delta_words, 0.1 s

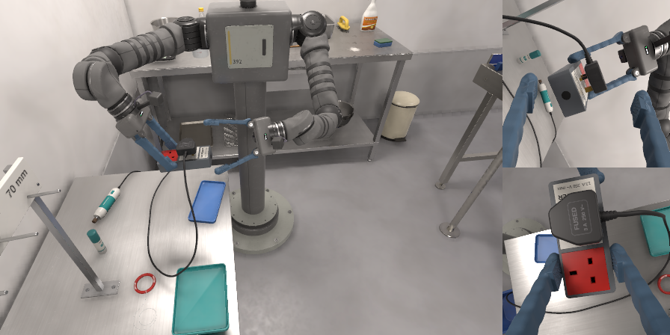R -225 498 616, 48 88 2, 3 0 -100, 59. L -111 478 628, -97 8 -22, -18 -85 49, 118. Camera 783, -1 66 75, 100 2 0

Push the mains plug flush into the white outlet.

R up 1 tipaway 0 close 10 L right 2 down 6 near 4 tipaway 23 cw 6 tipleft 3
